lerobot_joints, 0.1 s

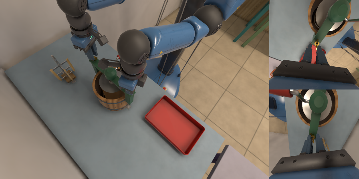R joints -12 29 79 0 -108 83, 589 -103 288, 0 0 -100, 94 34 0, 16. L joints -10 28 81 0 -109 120, 590 125 288, 0 0 -100, -94 -35 0, 19. Torso joints 822. Base. Camera 748 263 739, -33 -25 -91, -68 73 5
{"right_j1.pos": -12.5, "right_j2.pos": 29.1, "right_j3.pos": 79.3, "right_j4.pos": 0.0, "right_j5.pos": -108.5, "right_j6.pos": 82.6, "right_grip.pos": 17, "left_j1.pos": -10.0, "left_j2.pos": 28.2, "left_j3.pos": 80.6, "left_j4.pos": 0.1, "left_j5.pos": -108.7, "left_j6.pos": 120.5, "left_grip.pos": 20, "t1.pos": 822.5, "forward.pos": 0.0, "left.pos": 0.0, "turn_left.pos": 0.0}

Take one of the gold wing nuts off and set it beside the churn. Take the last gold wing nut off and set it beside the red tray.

{"right_j1.pos": -11.6, "right_j2.pos": 28.2, "right_j3.pos": 80.6, "right_j4.pos": 0.0, "right_j5.pos": -109.1, "right_j6.pos": 81.7, "right_grip.pos": 40, "left_j1.pos": -11.0, "left_j2.pos": 27.8, "left_j3.pos": 81.2, "left_j4.pos": 0.2, "left_j5.pos": -108.9, "left_j6.pos": 121.6, "left_grip.pos": 40, "t1.pos": 822.5, "forward.pos": -0.1, "left.pos": -0.1, "turn_left.pos": 0.0}
